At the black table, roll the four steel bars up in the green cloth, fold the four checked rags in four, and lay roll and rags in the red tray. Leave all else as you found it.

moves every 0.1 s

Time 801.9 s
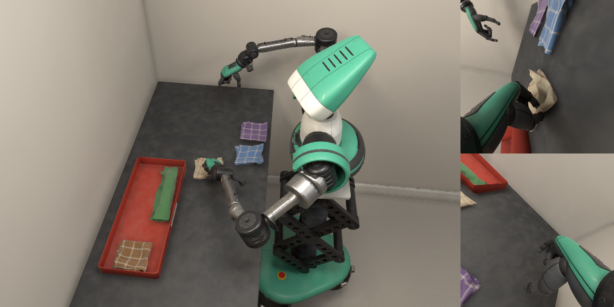C548 R494807635500600500400500495047t515504624i515589625m506543574r490540566l479539559e601750642 L470846528451586512487507401000t516462624i517445625m507455564r490457557l478459552e513783421

hold
hold
L500500500i502512495
L500497500499500500500t501487495
L500493501
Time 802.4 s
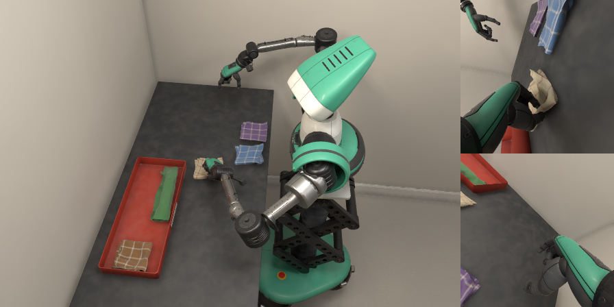C548 R494807635500600500400500495047t515504624i515589625m506543574r490540566l479539559e601750642 L470845528451586512488506401000t516462624i518446625m507455563r490457556l478458551e513783421

L500488502498500500500t500489496i500510496
L500483503498500500500t500494498i500506498r500500499
L500480504t500495499i500504499m500500501r500500501l501500501
L500479505499500500500
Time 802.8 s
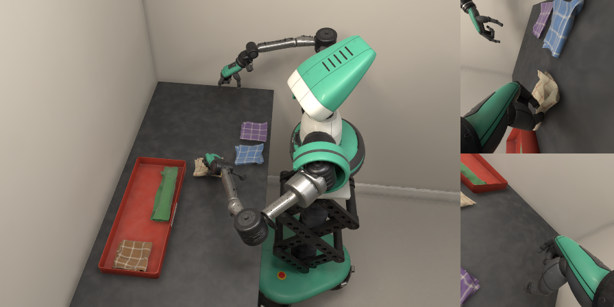C548 R494807635500600500400500495047t515504624i515589625m506543574r490540566l479539559e601750642 L471839530451587510488504401000t516462624i516446625m507455563r490457557l478458551e511780422

L500477506m500500502l501501501
L501476507t500494498i501505498
L501475507
L501475507r500501501l500500501e494487504
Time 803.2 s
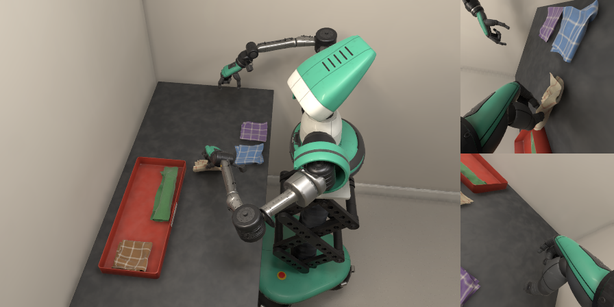C548 R494807635500600500400500495047t515504624i515589625m506543574r490540566l479539559e601750642 L471829532451587510488504401000t516462624i516445625m507455565r490457557l479459552e510777423

L500474507
L499475505501500500500
L497474504
L497475502502500500500
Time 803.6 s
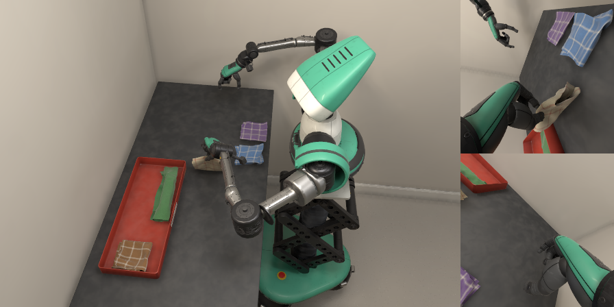C548 R494807635500600500400500495047t515504624i515589625m506543574r490540566l479539559e601750642 L470819534451586510487505401000t516462624i516445625m507455565r490458558l478459553e508772424

L496474501503500500500
L496474501503500499500
L496475501503500499500
L496478501
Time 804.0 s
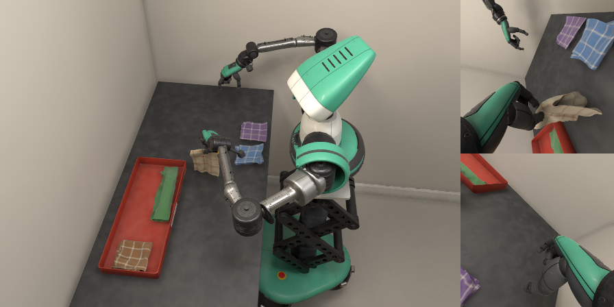C548 R494807635500600500400500495047t515504624i515589625m506543574r490540566l479539559e601750642 L469809535452586514487509401000t515462624i516445625m507455565r490458558l478459553e508769423

L497483500502500500500
L498488501
L499493500
hold
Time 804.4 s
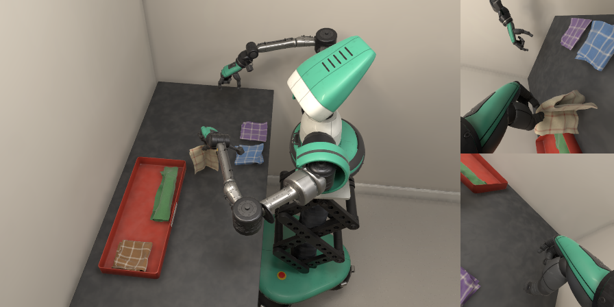C548 R494807635500600500400500495047t515504624i515589625m506543574r490540566l479539559e601750642 L468805535452586515487510401000t515462624i516445625m507455565r490458558l478459553e508767423

L500499500
hold
hold
hold
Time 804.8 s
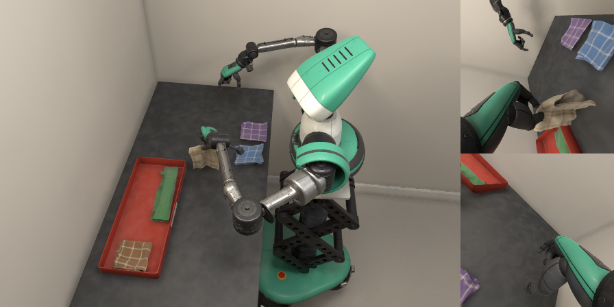C548 R494807635500600500400500495047t515504624i515589625m506543574r490540566l479539559e601750642 L468805535452586515487510401000t515462624i516445625m507455565r490458558l478459553e508767423

hold
hold
hold
hold
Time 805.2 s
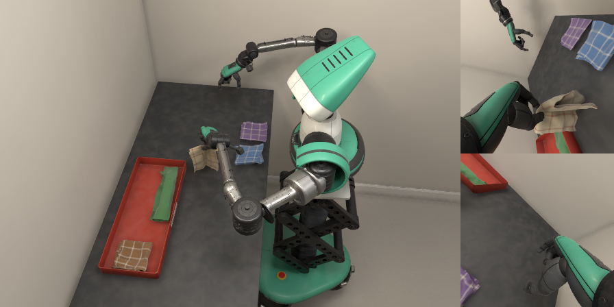C548 R494807635500600500400500495047t515504624i515589625m506543574r490540566l479539559e601750642 L468805535452586515487510401000t515462624i516445625m507455565r490458558l478459553e508767423

hold
hold
hold
hold
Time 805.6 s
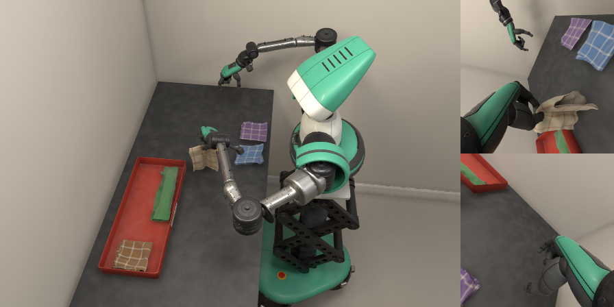C548 R494807635500600500400500495047t515504624i515589625m506543574r490540566l479539559e601750642 L468805535452586515487510401000t515462624i516445625m507455565r490458558l478459553e508767423

hold
hold
hold
hold
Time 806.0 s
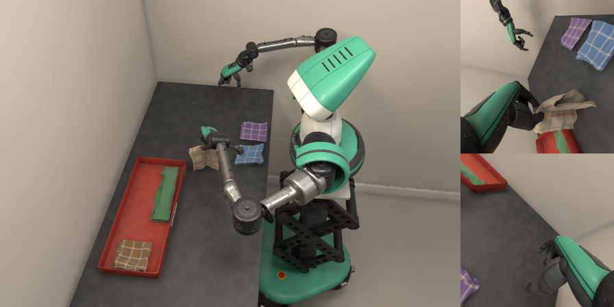C548 R494807635500600500400500495047t515504624i515589625m506543574r490540566l479539559e601750642 L468805535452586515487510401000t515462624i516445625m507455565r490458558l478459553e508767423

hold
hold
hold
hold
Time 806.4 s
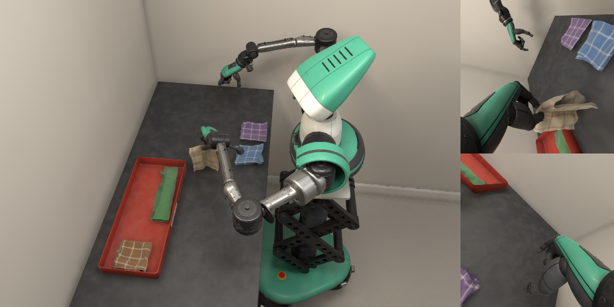C548 R494807635500600500400500495047t515504624i515589625m506543574r490540566l479539559e601750642 L468805535452586515487510401000t515462624i516445625m507455565r490458558l478459553e508767423

hold
hold
hold
hold
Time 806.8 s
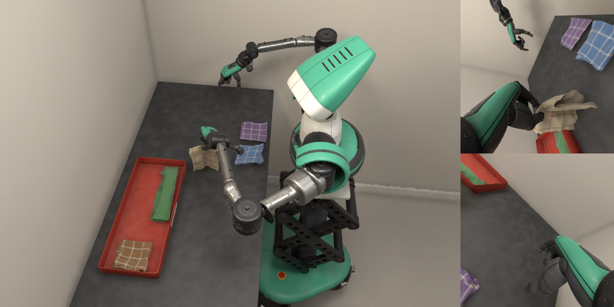C548 R494807635500600500400500495047t515504624i515589625m506543574r490540566l479539559e601750642 L468805535452586515487510401000t515462624i516445625m507455565r490458558l478459553e508767423

hold
hold
L500499500
L498498502
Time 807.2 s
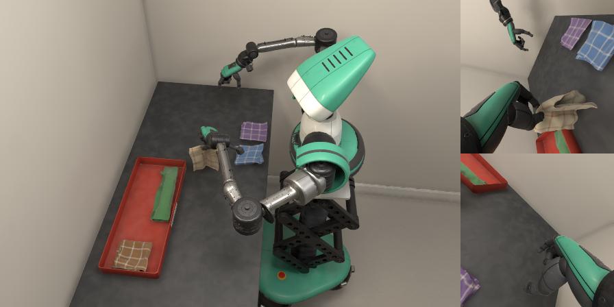C548 R494807635500600500400500495047t515504624i515589625m506543574r490540566l479539559e601750642 L468805535452586515487510401000t515462624i516445625m507455565r490458558l478459553e508767423

L494497504501500500500
L488495508502500500500
L483493511503499500500e493496512
L477491516503499499500
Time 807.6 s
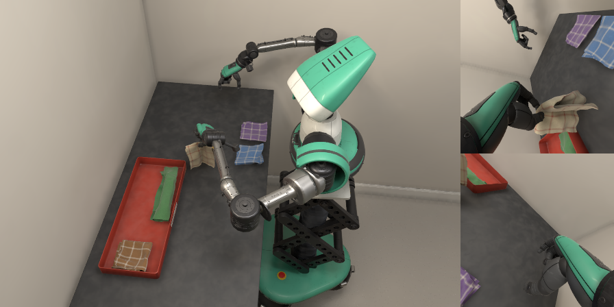C548 R494807635500600500400500495047t515504624i515589625m506543574r490540566l479539559e601750642 L463803539452586517488513402000t515462624i516445625m507455565r490458558l478459553e506767426

L472489519503500500500
L468490520504500500500
L466492518505500500500t500493498i501507498r500500499
L465495517505500500500t500492497i501508497m500500499r500499499l500500499
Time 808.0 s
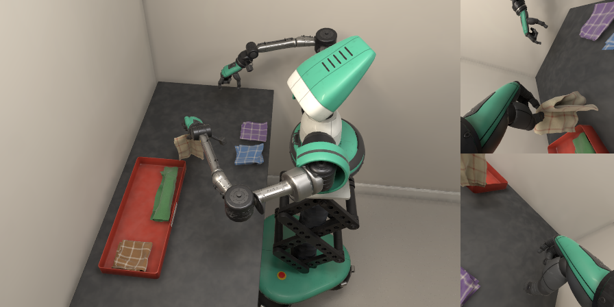C548 R494807635500600500400500495047t515504624i515589625m506543574r490540566l479539559e601750642 L450799547453585522488518402000t515462624i516445625m507455565r490458558l478459553e502767435

L464496516504500500500t501490497i502510497r500499498
L463499515504500500500t501489496i502511496m500500498l500499499
L462500514504500500500t501487495i502512495
L463501514504500500500t501486495i502513495e494506531
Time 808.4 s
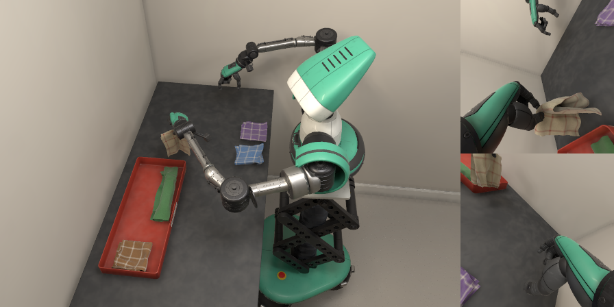C548 R494807635500600500400500495047t515504624i515589625m506543574r490540566l479539559e601750642 L435799553454585526488523404000t515462624i517446625m507455563r490457556l478458551e499770446

L464501513504500500500l501500499e496505531
L466501510504499501500
L468503507504499500500
L471505504504500500500
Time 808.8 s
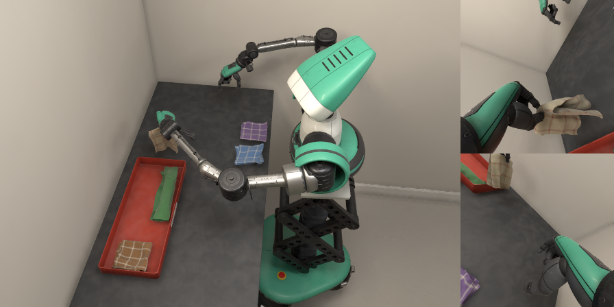C548 R494807635500600500400500495047t515504624i515589625m506543574r490540566l479539559e601750642 L423799557454583530489528405000t516462624i517446625m507455563r490457556l478458551e497772459

L473506502504500500500
L478508498504500501500
L482508494503499501500t501488496i501511496
L487510490502499500500t501490497i501509497
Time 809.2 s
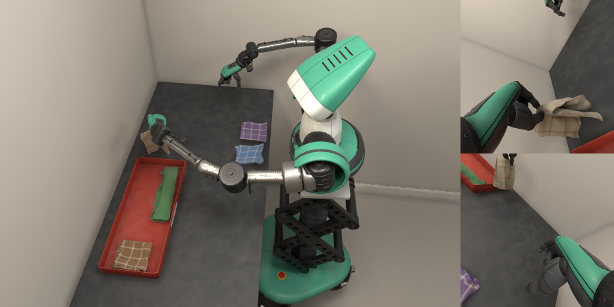C548 R494807635500600500400500495047t515504624i515589625m506543574r490540566l479539559e601750642 L413802556454582535489533406000t515462624i517446625m507455563r490457556l478458551e497775468

L490511486501500500500t500494498i500505498
L494513483m500500501l500500501
L496513481m500500502r500500501
L497513480l500501501
